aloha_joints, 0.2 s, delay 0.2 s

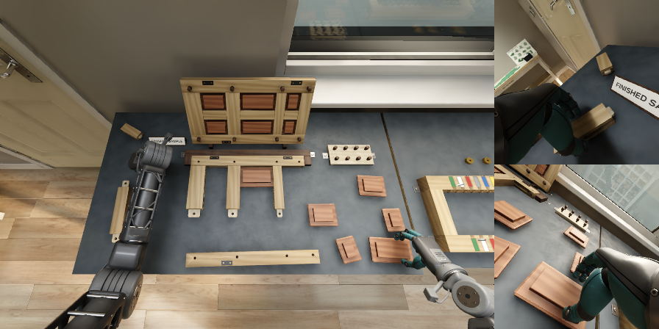R joints -64 25 38 120 62 -36 -22, 207 -506 46, 0 1 -100, 100 -6 0, 55, tips 15 11 125, 23 82 125, 6 81 125, -10 40 66. L joints 8 12 -9 91 -26 -94 84, 502 367 33, 1 3 -100, -19 -98 -3, 47, tips 15 -16 124, 23 -78 125, 6 -78 125, -10 -40 66. Torso joints 428. Base. Head 0 69. Camera 216 0 786, 36 0 -93, 0 -100 0
[0.139, 0.208, -0.153, 1.592, -0.448, -1.639, 1.465, 0.49, 0.015, -0.016, 0.124, 0.023, -0.078, 0.125, 0.006, -0.078, 0.125, -0.010, -0.040, 0.066, -1.113, 0.438, 0.656, 2.089, 1.080, -0.628, -0.388, 0.58, 0.015, 0.011, 0.125, 0.023, 0.082, 0.125, 0.006, 0.081, 0.125, -0.010, 0.040, 0.066, 0.428, 0.000, 0.000, 0.000, -0.001, 1.199]

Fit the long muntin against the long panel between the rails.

[0.139, 0.206, -0.158, 1.581, -0.457, -1.632, 1.474, 0.49, 0.015, -0.016, 0.125, 0.024, -0.077, 0.126, 0.006, -0.078, 0.126, -0.010, -0.040, 0.065, -1.113, 0.438, 0.656, 2.089, 1.080, -0.628, -0.388, 0.58, 0.014, 0.011, 0.125, 0.023, 0.081, 0.125, 0.006, 0.082, 0.125, -0.010, 0.041, 0.065, 0.428, 0.000, 0.000, 0.000, 0.000, 1.200]
